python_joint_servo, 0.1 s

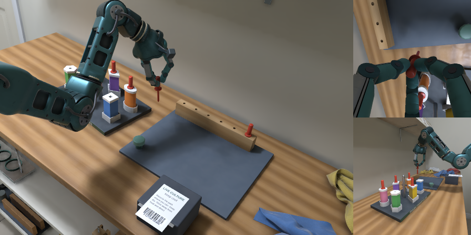R joints -13 38 101 -41 -95 -148, 607 15 199, 22 -17 -96, -74 62 -28, 9, tips 0 -12 152, 11 6 152, -12 7 152. Torso joints 686. Base. Camera -79 -485 711, 68 41 -61, 58 -81 10
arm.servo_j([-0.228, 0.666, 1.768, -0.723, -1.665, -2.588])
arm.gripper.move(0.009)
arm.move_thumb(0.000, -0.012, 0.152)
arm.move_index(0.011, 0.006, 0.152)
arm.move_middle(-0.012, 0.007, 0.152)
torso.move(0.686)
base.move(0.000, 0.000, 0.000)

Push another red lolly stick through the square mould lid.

arm.servo_j([-0.377, 0.652, 1.831, -0.828, -1.768, -2.564])
arm.gripper.move(0.000)
arm.move_thumb(0.000, -0.003, 0.147)
arm.move_index(-0.002, -0.001, 0.145)
arm.move_middle(0.002, -0.001, 0.144)
